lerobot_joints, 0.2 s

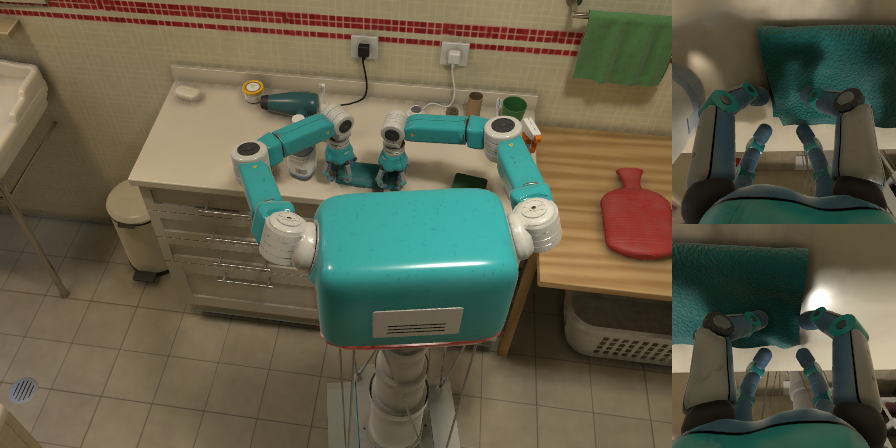R joints 84 19 -80 74 -94 80 39, 476 -10 897, 0 0 -100, -85 -53 0, 42, tips 0 -29 123, 27 0 123, 0 27 123, -27 0 123. L joints 73 35 -70 79 -100 86 0, 515 142 896, -1 0 -100, 53 -85 0, 42, tips 0 29 123, 27 0 123, 0 -27 123, -27 0 123. Torso joints 464. Base. Camera -896 174 2379, 64 -1 -77, -4 -100 -3
{"right_j1.pos": 83.9, "right_j2.pos": 19.3, "right_j3.pos": -80.4, "right_j4.pos": 74.3, "right_j5.pos": -94.2, "right_j6.pos": 80.5, "right_j7.pos": 39.0, "right_grip.pos": 33, "right_thumb_x.pos": 0.0, "right_thumb_y.pos": -28.6, "right_thumb_z.pos": 123.2, "right_index_x.pos": 26.8, "right_index_y.pos": 0.0, "right_index_z.pos": 123.2, "right_middle_x.pos": 0.0, "right_middle_y.pos": 27.0, "right_middle_z.pos": 122.9, "right_ring_x.pos": -27.0, "right_ring_y.pos": 0.0, "right_ring_z.pos": 123.3, "left_j1.pos": 73.2, "left_j2.pos": 35.1, "left_j3.pos": -69.8, "left_j4.pos": 79.5, "left_j5.pos": -100.1, "left_j6.pos": 86.2, "left_j7.pos": -0.3, "left_grip.pos": 33, "left_thumb_x.pos": 0.0, "left_thumb_y.pos": 28.6, "left_thumb_z.pos": 123.4, "left_index_x.pos": 27.1, "left_index_y.pos": 0.0, "left_index_z.pos": 123.0, "left_middle_x.pos": 0.0, "left_middle_y.pos": -26.5, "left_middle_z.pos": 122.9, "left_ring_x.pos": -27.1, "left_ring_y.pos": 0.0, "left_ring_z.pos": 123.2, "t1.pos": 464.0, "forward.pos": 0.0, "left.pos": 0.0, "turn_left.pos": 0.0}

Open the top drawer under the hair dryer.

{"right_j1.pos": 83.9, "right_j2.pos": 19.3, "right_j3.pos": -80.4, "right_j4.pos": 74.3, "right_j5.pos": -94.2, "right_j6.pos": 80.5, "right_j7.pos": 39.0, "right_grip.pos": 35, "right_thumb_x.pos": 0.0, "right_thumb_y.pos": -28.9, "right_thumb_z.pos": 123.7, "right_index_x.pos": 28.8, "right_index_y.pos": 0.0, "right_index_z.pos": 123.2, "right_middle_x.pos": 0.0, "right_middle_y.pos": 28.9, "right_middle_z.pos": 123.1, "right_ring_x.pos": -29.0, "right_ring_y.pos": 0.0, "right_ring_z.pos": 123.3, "left_j1.pos": 73.2, "left_j2.pos": 35.2, "left_j3.pos": -69.8, "left_j4.pos": 79.7, "left_j5.pos": -100.0, "left_j6.pos": 86.2, "left_j7.pos": -0.2, "left_grip.pos": 35, "left_thumb_x.pos": 0.0, "left_thumb_y.pos": 29.8, "left_thumb_z.pos": 123.6, "left_index_x.pos": 29.1, "left_index_y.pos": 0.0, "left_index_z.pos": 123.6, "left_middle_x.pos": 0.0, "left_middle_y.pos": -28.5, "left_middle_z.pos": 122.9, "left_ring_x.pos": -28.9, "left_ring_y.pos": 0.0, "left_ring_z.pos": 123.9, "t1.pos": 464.0, "forward.pos": 0.0, "left.pos": 0.0, "turn_left.pos": 0.0}
